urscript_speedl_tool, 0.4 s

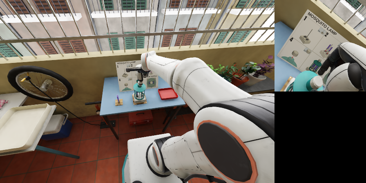R 20 501 546, -1 100 0, -15 0 99, 26, tips 21 34 176, 22 99 178, 9 62 105, -14 57 94, -30 55 84. Base. Head -9 49. Camera 1615, 0 75 66, 100 0 0

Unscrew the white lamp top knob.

speedl(in_tool([0.002, -0.001, -0.001, 0.01, 0.00, 0.76]), a=5)
rq_move(207)
set_thumb([0.000, 0.000, 0.000])
set_index([0.000, 0.000, 0.000])
set_middle([0.000, 0.000, 0.000])
set_ring([0.000, 0.000, 0.000])
set_little([0.000, 0.000, 0.000])
set_base([0.000, 0.000, 0.000])
set_head([0.00, 0.00])
